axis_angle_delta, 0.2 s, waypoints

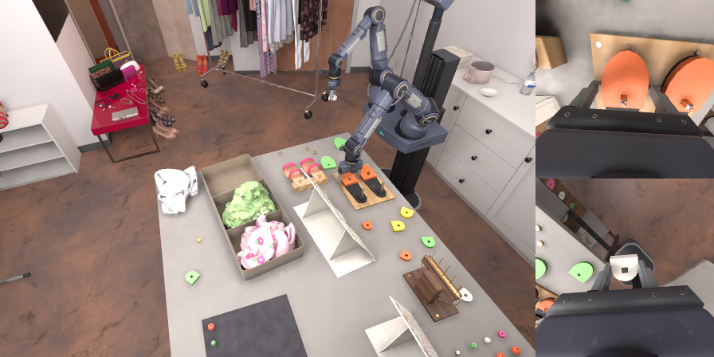R 353 -250 206, 0 0 -100, -63 -78 0, 46. L 505 269 33, 0 0 -100, -100 2 0, 94. Base. Camera 1206 1257 1241, -18 -68 -71, -95 32 -7

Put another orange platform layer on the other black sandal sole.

right position: 0.0 0.0 0.0; rotation: 0.56 0.78 -0.29 0.1; gripper: 3.6
left position: 0.1 0.0 1.1; rotation: 0.10 -0.99 -0.12 0.1
base: 0.0 -0.1 0.0
